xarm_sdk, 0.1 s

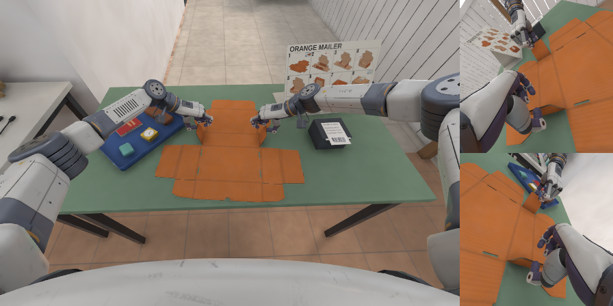R 628 -127 851, 5 17 -98, 25 95 18, 17, tips 15 24 104, 17 69 106, 6 44 70, -10 41 63, -22 39 56. L 638 118 852, 3 -17 -98, -16 97 -18, 16, tips 15 -25 104, 17 -68 106, 6 -44 70, -10 -40 62, -21 -39 56. Base. Head 0 55. Camera 119 0 1405, 58 0 -81, 0 -100 0
right.set_servo_cartesian([627.6, -127.1, 851.4, 169.9, 0.6, 165.3])
right.set_gripper_position(152)
right.move_thumb(15.3, 24.1, 103.9)
right.move_index(17.2, 68.7, 106.5)
right.move_middle(6.4, 43.7, 70.1)
right.move_ring(-9.8, 41.0, 62.5)
right.move_little(-21.6, 39.4, 56.5)
left.set_servo_cartesian([637.9, 117.8, 851.7, -169.8, 0.3, -170.4])
left.set_gripper_position(142)
left.move_thumb(15.5, -24.9, 103.7)
left.move_index(17.4, -68.4, 106.0)
left.move_middle(6.3, -43.5, 69.7)
left.move_ring(-9.9, -40.5, 62.3)
left.move_little(-21.5, -39.4, 56.5)
base.move(0.0, 0.0, 0.0)
head.move(0.2, 54.6)

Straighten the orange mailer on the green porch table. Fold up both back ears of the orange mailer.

right.set_servo_cartesian([627.7, -108.8, 839.2, 166.6, 0.2, 165.3])
right.set_gripper_position(96)
right.move_thumb(17.3, 28.4, 104.8)
right.move_index(18.2, 63.7, 105.4)
right.move_middle(6.4, 43.7, 68.4)
right.move_ring(-9.8, 41.2, 60.7)
right.move_little(-21.0, 39.8, 55.8)
left.set_servo_cartesian([637.1, 100.4, 840.6, -166.6, 0.0, -170.4])
left.set_gripper_position(86)
left.move_thumb(17.1, -29.6, 104.6)
left.move_index(17.9, -63.9, 105.5)
left.move_middle(6.3, -43.5, 68.1)
left.move_ring(-9.9, -41.5, 60.5)
left.move_little(-21.5, -40.4, 54.7)
base.move(0.0, 0.1, 0.0)
